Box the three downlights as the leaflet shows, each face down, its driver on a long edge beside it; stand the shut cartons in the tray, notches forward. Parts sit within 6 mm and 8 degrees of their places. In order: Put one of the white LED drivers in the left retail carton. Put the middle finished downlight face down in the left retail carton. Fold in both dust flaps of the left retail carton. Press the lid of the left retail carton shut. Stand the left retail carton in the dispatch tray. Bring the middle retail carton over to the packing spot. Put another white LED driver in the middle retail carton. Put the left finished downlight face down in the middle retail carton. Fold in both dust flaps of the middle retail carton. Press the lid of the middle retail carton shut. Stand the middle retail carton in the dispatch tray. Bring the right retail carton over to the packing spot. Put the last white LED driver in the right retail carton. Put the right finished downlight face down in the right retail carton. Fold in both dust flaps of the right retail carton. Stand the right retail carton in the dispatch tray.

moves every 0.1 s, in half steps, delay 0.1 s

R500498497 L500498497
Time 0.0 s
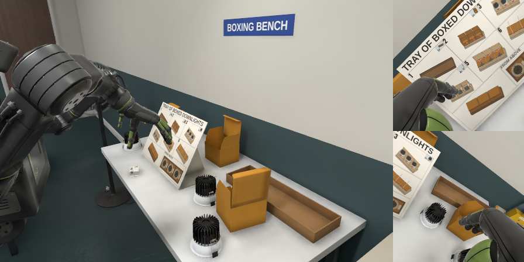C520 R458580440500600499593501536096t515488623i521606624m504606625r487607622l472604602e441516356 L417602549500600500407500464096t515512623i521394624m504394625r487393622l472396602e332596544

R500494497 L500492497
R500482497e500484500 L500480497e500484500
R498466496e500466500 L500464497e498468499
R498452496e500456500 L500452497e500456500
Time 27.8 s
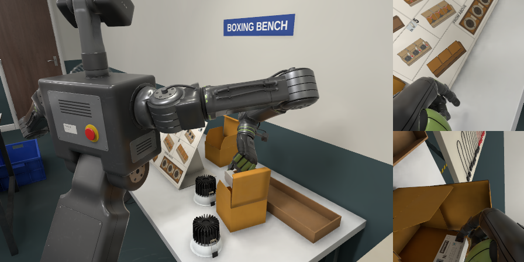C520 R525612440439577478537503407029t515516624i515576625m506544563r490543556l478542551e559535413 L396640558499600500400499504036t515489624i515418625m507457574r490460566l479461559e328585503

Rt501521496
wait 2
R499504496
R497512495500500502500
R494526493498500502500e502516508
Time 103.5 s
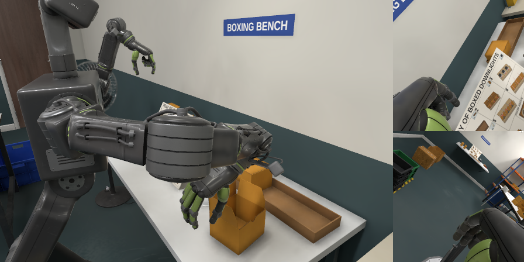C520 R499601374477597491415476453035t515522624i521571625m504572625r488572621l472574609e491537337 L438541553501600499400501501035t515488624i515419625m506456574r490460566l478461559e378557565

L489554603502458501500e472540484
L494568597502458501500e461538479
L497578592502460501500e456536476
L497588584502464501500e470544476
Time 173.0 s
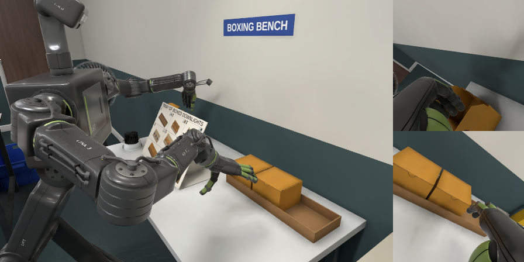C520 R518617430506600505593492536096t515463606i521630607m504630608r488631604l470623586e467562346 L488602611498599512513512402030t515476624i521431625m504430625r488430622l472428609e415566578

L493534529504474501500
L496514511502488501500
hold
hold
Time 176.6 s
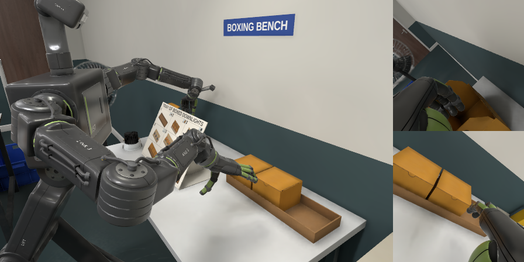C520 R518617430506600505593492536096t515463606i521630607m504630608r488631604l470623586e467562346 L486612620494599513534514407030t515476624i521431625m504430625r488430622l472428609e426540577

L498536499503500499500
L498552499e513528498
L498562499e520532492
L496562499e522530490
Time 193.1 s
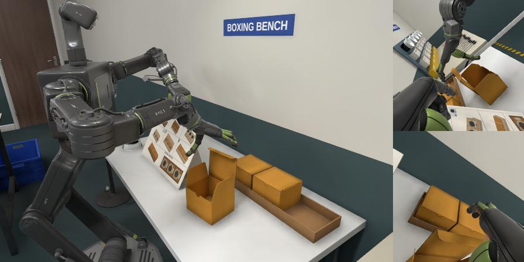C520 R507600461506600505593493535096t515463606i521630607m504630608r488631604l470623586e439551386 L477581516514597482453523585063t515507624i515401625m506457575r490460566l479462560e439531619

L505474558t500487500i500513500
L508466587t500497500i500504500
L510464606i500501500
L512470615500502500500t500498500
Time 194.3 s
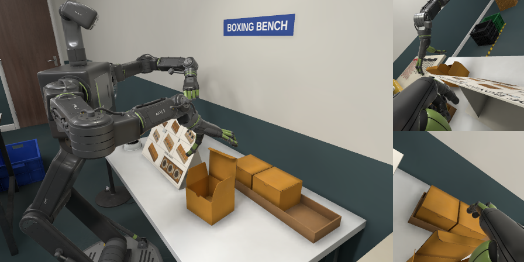C520 R507600461506600505593493535096t515463606i521630607m504630608r488631604l470623586e439551386 L485587564501599485510515598043t515493625i515413625m506457575r490460566l479462560e423541631

L497580528511572497500e566514458
L498588533512572495500
L497596537512568495500
L493604542510562495500
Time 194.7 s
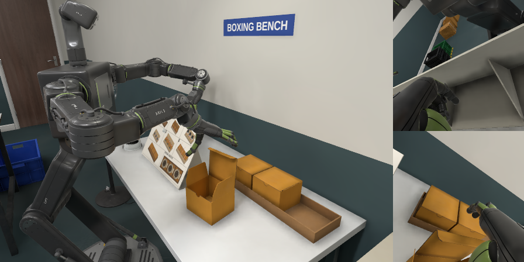C520 R507599461506600505593493535096t515463606i521630607m504630608r488631604l470623586e439551386 L484609572497600494564506576043t515493625i515413625m506457575r490460566l479462560e438547621

L491604548508550494500
L491600549506538495500e519530481
L494576540503526497500e509524486
L495550528501514496500e502520492
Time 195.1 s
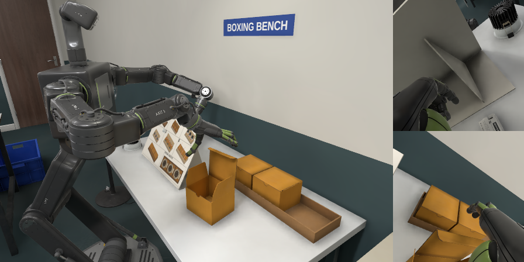C520 R507600461506600505593493535096t515463606i521630607m504630608r488631604l470623586e439551386 L483628582498600499584502555043t515493625i515413625m506457575r490460566l479462560e442553617

L495526515
L496510505503502499500
hold
hold
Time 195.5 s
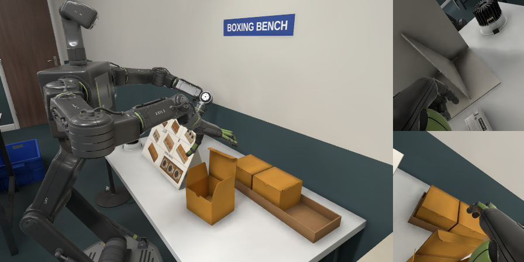C520 R507600461506600505593493535096t515463606i521630607m504630608r488631604l470623586e439551386 L483633585499600500586501551043t515493625i515413625m506457575r490460566l479462560e442556616

L498508499
L499522502
L499540502500498500500
L500550500
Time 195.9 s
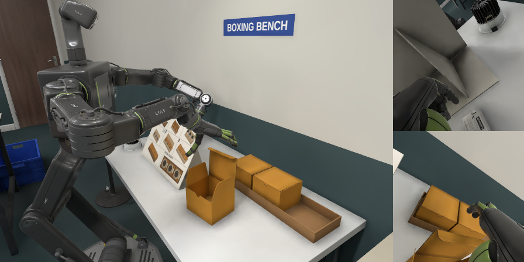C520 R507600461506600505593493535096t515463606i521630607m504630608r488631604l470623586e439551386 L483638585499600500586501551043t515493625i515413625m506457575r490460566l479462560e443559615

L498550499
L498540499503500499500
L498526499
L498512499
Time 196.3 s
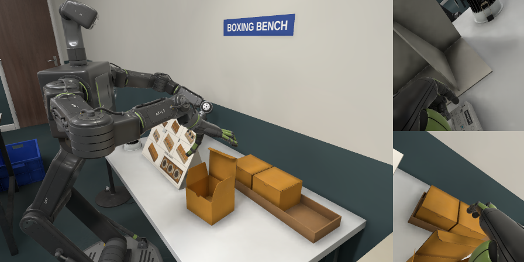C520 R507600461506600505593493535096t515463606i521630607m504630608r488631604l470623586e439551386 L483648585499600501586500552043t515493625i515413625m506457575r490460566l479462560e444564612

hold
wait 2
Lt500496500i500505500
hold
Li500505500
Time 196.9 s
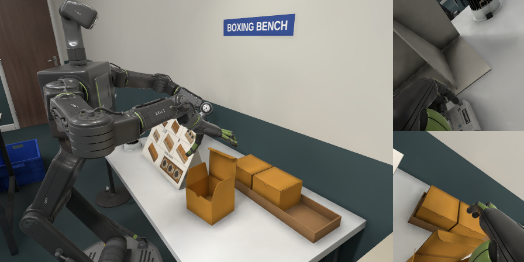C520 R507600461506600505593493535096t515463606i521630607m504630608r488631604l470623586e439551386 L483648585500600501586500552042t515492625i515414625m506457575r490460566l479462560e444564612

Lt500497500i500505500
Lt500497500i500505500
Lt500497500i500505500
Lt500496500i500505500
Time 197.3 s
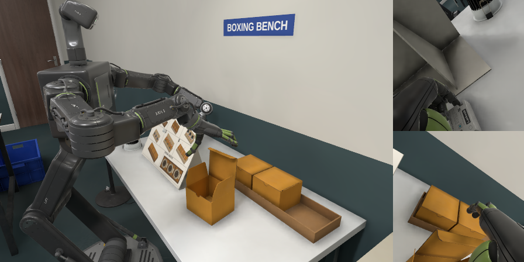C520 R507600461506600505593493535096t515463606i521630607m504630608r488631604l470623586e439551386 L483648585500600501586500552033t515487625i515422626m506457575r490460566l479462560e444564612

Lt500496500i500502500
Li500505499m500500499r500500499l500499499
Lt501489499i501512498m500500497r500500497l500499498
Lt501481497i502519496l501500497
Lt501480496i502519496m500500497r500500497l501500497
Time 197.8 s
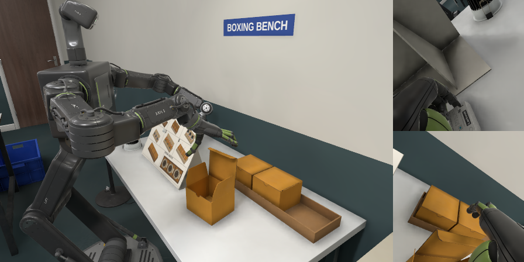C520 R507600461506600505593493535096t515463606i521630607m504630608r488631604l470623586e439551386 L483648585500600501586500552030t515486625i515425625m506457572r490460564l479461558e444564612

L498496499t501478496i502521496m500500497r500500497
L496490499m500500497l501500497
L496478501m500500497r500500497
L494460505i503521495m500500497l500500498e496474513
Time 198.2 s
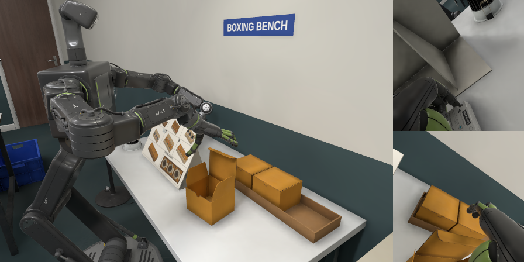C520 R507600461506600505593493535096t515463606i521630607m504630608r488631604l470623586e439551386 L482646585500600501586500552029t515485624i515425626m506457569r491460561l480461555e444563613

L488438511500502500500m500500497r499500497l500500498e488462524
L480418517500506500500e480458531
L480402517500514500500m500500497r500499498l500499498e478452529
L482390509499520502500
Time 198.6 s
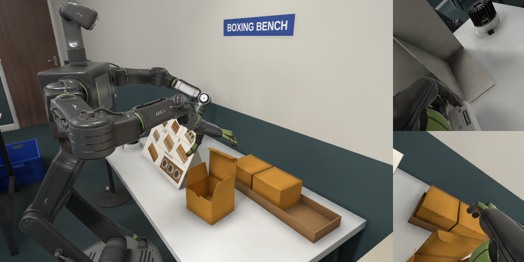C520 R507599461506600505593493535096t515463606i521630607m504630608r488631604l470623586e439551386 L480630588500600501588499547029t515485624i516425625m506457565r490460558l479460553e439554620

L489384496499524502500
L500386481499526502500t502479496m500499499r499499499l500499499
L507388466499528502500e523452480
L511390453500530500500e533446470
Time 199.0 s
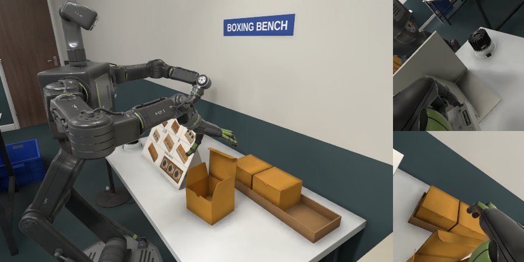C520 R507599461506600505593493535096t515463606i521630607m504630608r488631604l470623586e439551386 L479608586500600500595500532029t515485624i516425625m506456563r490459557l479459551e438547621

L515394446500532500500m500499499r500498499l500499500e539428456
L516400438500532500500e544412441
L516406431502532501500e541418431
L515410425500534500500e539428424
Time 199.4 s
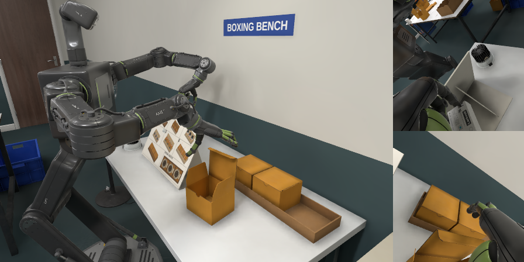C520 R507600461506600505593493535096t515463606i521630607m504630608r488631604l470623586e439551386 L483583571500600500600500505030t515485624i516425625m506455562r490457556l478458551e448526609

L514418416500536500500e537436415
L510426409500536500500e533432403
L504440403500536500500e524434398
L493456397500536500500e518448399
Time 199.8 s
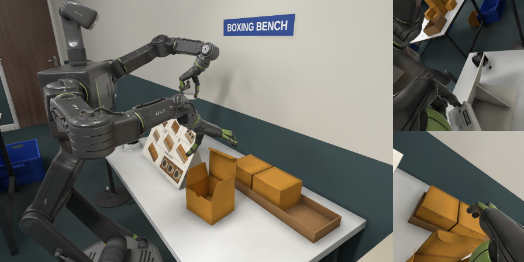C520 R507600461506600505593493535096t515463606i521630607m504630608r488631604l470623586e439551386 L486567552500600501597501478030t515485624i516425625m506455562r490457556l478458551e454511589

L478482398500534500500e513468412
L463510404500530500500e517496434
L450532419498524499500
L442554437498514499500
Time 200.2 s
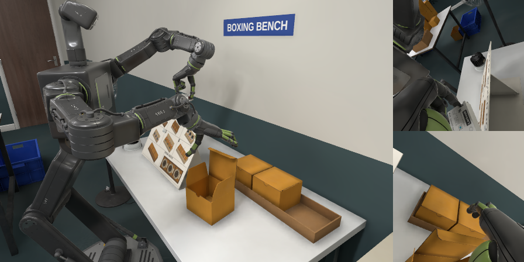C520 R507599461506600505593492535096t515463606i521630607m504630608r488631604l470623586e439551386 L479569530500600501590501456030t515485624i516425625m506455562r490457556l478458551e457508574

L446554460498506499500
L459542476e507512490
L476524490e504506493
hold
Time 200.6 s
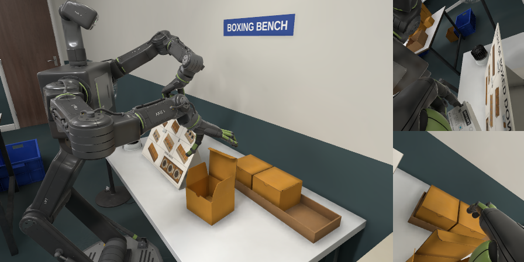C520 R507600461506600505593493535096t515463606i521630607m504630608r488631604l470623586e439551386 L471578524500600501588500453030t515485624i516425625m506455562r490457556l478458551e458511572

hold
hold
L497498503
hold
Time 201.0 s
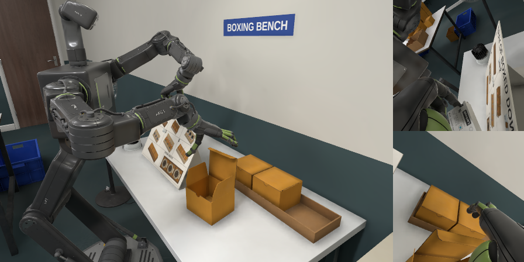C520 R507600461506600505593493535096t515463606i521630607m504630608r488631604l470623586e439551386 L471578524500600500589500454030t515485624i516425625m506455562r490457556l478458551e458511572

B499495505
B497487512
B495478521
B493470529
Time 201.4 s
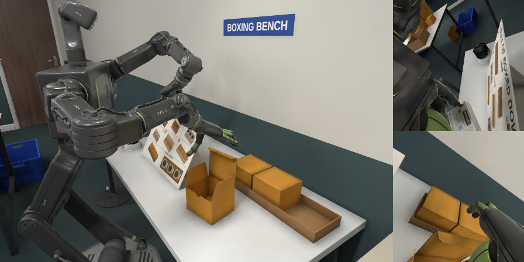C520 R508599461506600505592493538096t515463606i521630607m504630608r488631604l470623586e442551383 L469578523500600500590500457030t515485624i516425625m506455562r490457556l478458551e455511569

B491462537
B490455543
L499498497 B489450548
B489445552
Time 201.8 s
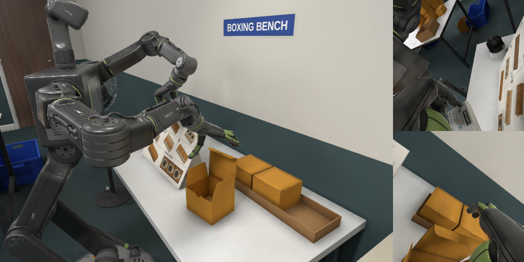C520 R509599458505600506586493550096t515463606i521630607m504630608r488631604l470623586e454551372 L462578514500600500595500469030t515485624i516425625m506455562r490457556l478458551e443511559

B489443554
B488441556
B488442556
B489444554
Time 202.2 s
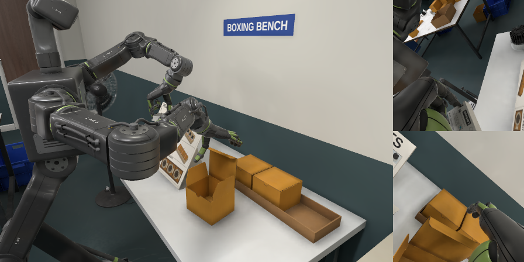C520 R512600454504600507577492563096t515463606i521630607m504630608r488631604l470623586e472551361 L457578501500600500599500485030t515485624i516425625m506455562r490457556l478458551e430511543

B489447551
B490452546
B491458540
B492465534
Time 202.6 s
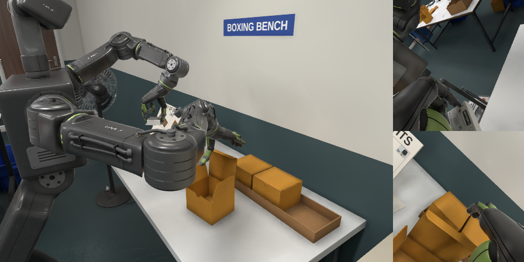C520 R514600452503600507567493574096t515463606i521630607m504630608r488631604l470623586e488551354 L453578491500600500600500499030t515485624i516425625m506455562r490457556l478458551e420511529

B494474526
Lt503479496 B496482518
B498491509
hold
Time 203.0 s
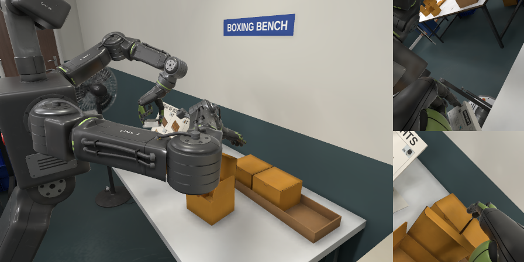C520 R516600451503600507563493578096t515463606i521630607m504630608r488631604l470623586e495551353 L452578487500600500600500505030t516485624i516425625m506455562r490457556l478458551e417511523

hold
hold
hold
hold
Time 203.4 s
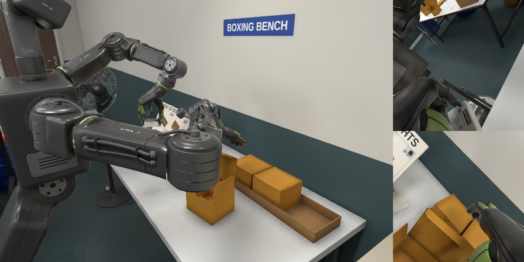C520 R515599452503600507563493578096t515463606i521630607m504630608r488631604l470623586e495551352 L452578487500600500600500505030t517485624i516425625m506455562r490457556l478458551e417511523

hold
hold
hold
hold
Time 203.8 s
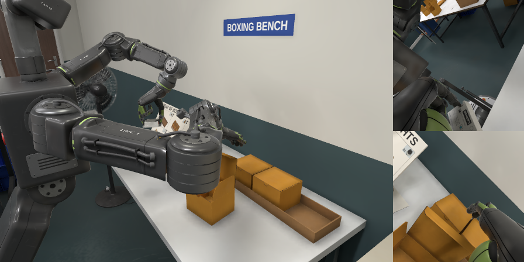C520 R516600451503600507563493578096t515463606i521630607m504630608r488631604l470623586e495551352 L452578487500600500600500505030t517485624i516425625m506455562r490457556l478458551e417511522

L497500500
L497516500t500479496
L499538499
L499570499e518536502
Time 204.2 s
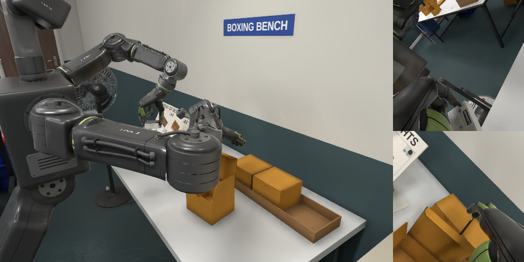C520 R516600451503600507563492578096t515463606i521630607m504630608r488631604l470623586e495551352 L452583487500600500600500505030t516485624i516425625m506455562r490457556l478458551e419513523

L500596500e525562507
L500610500e525578510
L500616500
L499618499e523590501
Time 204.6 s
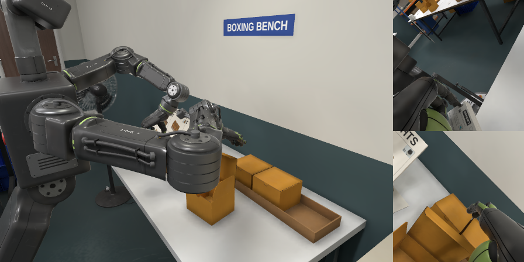C520 R516600451503600507563493578096t515463606i521630607m504630608r488631604l470623586e495551352 L453606486499600500600501505030t516485624i516425625m506455562r490457556l478458551e424528524

L499618499501500499500e517592498
L499612499e514594495
L499604499e506594495
L500578500e506566489
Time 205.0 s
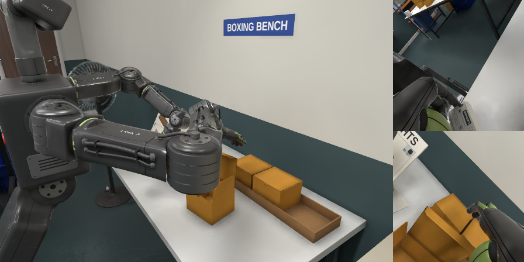C520 R516599451503600507563492578096t515463606i521630607m504630608r488631604l470623586e495551352 L453628486499600500600501505030t516485624i516425625m506455562r490457556l478458551e427544524

L497552500
L500518500
L497504500
hold
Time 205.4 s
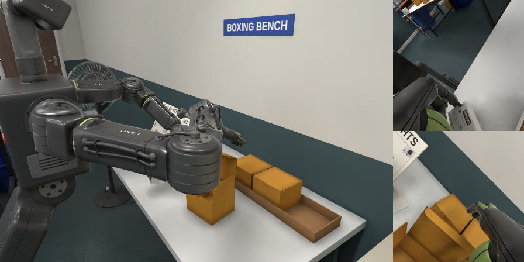C520 R516600451503600507563492578096t515463606i521630607m504630608r488631604l470623586e495551352 L453638486499600500600501505030t516485624i516425625m506455562r490457556l478458551e427554522

L496498501
hold
L497504500
L497512500
L496524498
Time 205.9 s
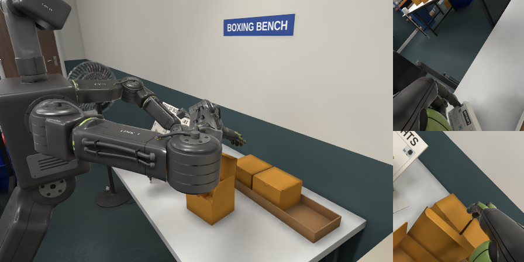C520 R516600451503600507563493578096t515463606i521630607m504630608r488631604l470623586e495551352 L453639486500600500600500505030t516485624i516425625m506455562r490457556l478458551e427555522

L494532500
L494532500e496532496
L496526498e493536495
L497518500e496522496
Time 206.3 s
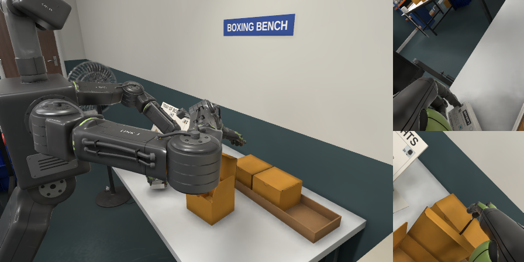C520 R516600451503600507563493578096t515463606i521630607m504630608r488631604l470623586e495551352 L453646485500600500600500505030t516485624i516425625m506455562r490457556l478458551e427562521

L499510501
L497502500
hold
hold
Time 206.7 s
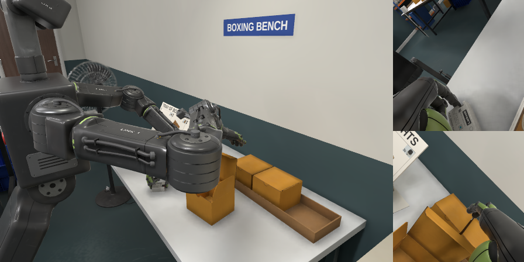C520 R515600451503600507563493578096t515463606i521630607m504630608r488631604l470623586e495551352 L452648485500600500600500505030t516485624i516425625m506455562r490457556l478458551e427563520

hold
hold
hold
L497500503
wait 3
Rt500501500i500499501m500499501
Rt500505505i498494506m499480507r500491505l499501499
Rt501512511i496485512m499444503r499456511l501481514
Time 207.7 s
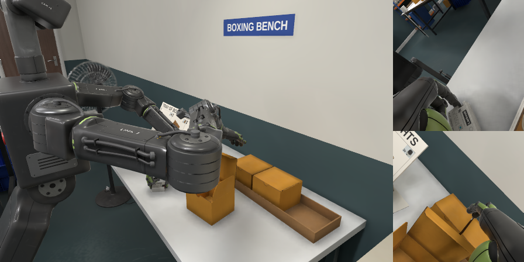C520 R516600451503600507563493578096t515463606i521630607m504630608r488631604l470623586e495551352 L452648485500600500600500505030t515485624i516425625m506455562r490457556l478458551e426563520

Rt501519514i495479514m501423477r501420488l505440516
Rt500518512i496482511m503439461r502425464l509420488
Rt501513507m502471468r501457456l508440461
Rt499506503m501493486r501488474l503476463
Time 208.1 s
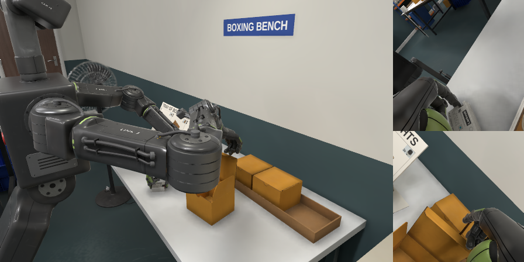C520 R516600451503600507563493578079t516484622i515608623m506548584r488545586l477549591e495551352 L452648485500600500600500505030t515485624i516425625m506455562r490457556l478458551e426563520

Rm500498494r501498488l501497483
hold
Rl501500498 Lt501489499i501510498
Rr500500498l501500498 Lt501500500i500501500
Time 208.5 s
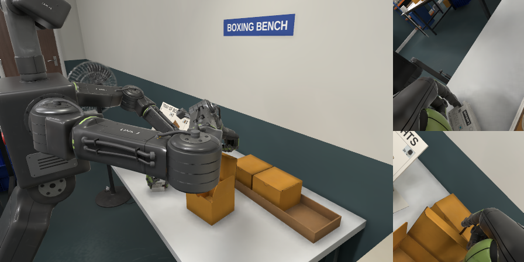C520 R516600451503600507563493578072t515488623i515606624m506544574r490540567l479539563e495551352 L452648486500600500600500505031t515486624i516425625m506455562r490457556l478458551e426563520

Lt500502500i500498500
Rl500500498 Lt500504500i500496500
Rl500500498 Lt500509500i500490500m500501503r500501502l500501501
Li500490500m500501506r500500504l500500503
Rl500500499 Lt500503500i500494500m500500507r500501504l500501504
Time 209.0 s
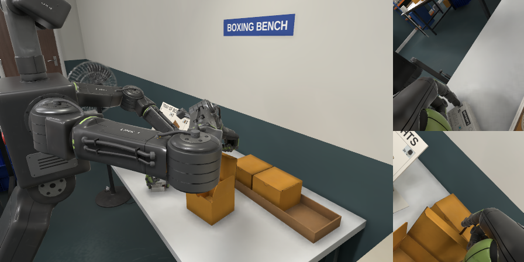C520 R516600451503600507563493578072t515488623i515606624m506544574r490540566l479539560e495551352 L452649486500600500600500505043t515494625i515415626m506456565r490458558l478459552e426563520

Lm500500506r500503504
R490490504501502501500 L497492500m500500505r500502504l501503504
R478478509503504503500 L496484501m500501504r500501505l501502503
R456466520507510507500 L494470505t500499500l501501503
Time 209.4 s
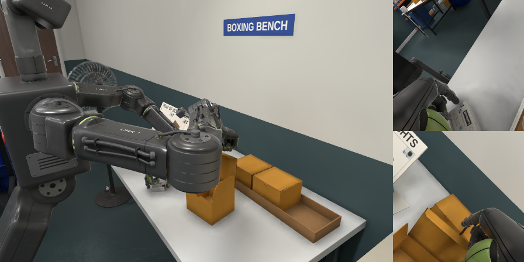C520 R515598452502600508564493577072t515488623i515606624m506544574r490540566l478539560e495551352 L452648485500600500600500505044t515494624i515414625m506456572r490460563l478461557e426562521

R433458533513518515500 L488452513m500500502
R414468542520528522500 L478436530m500500501r500500501l500500502
R401492545527534527500 L465430550l500500501e464448553
R397526547532538527500e509546543 L455430567e450444561
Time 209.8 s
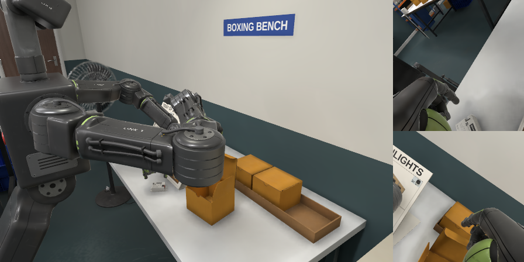C520 R496592461490597524579493561072t515488623i515606624m506544574r490540566l478539560e498553359 L448635492500600500600500505043t515493624i515414625m506456574r490460566l479461560e421553530

R403554544535540525500e503568548 L451434571500500500500e440450559
R408570542537538523500 L458444564e446458548
R413584538536536519500 L468464545
R417590536535534515500 L482478524
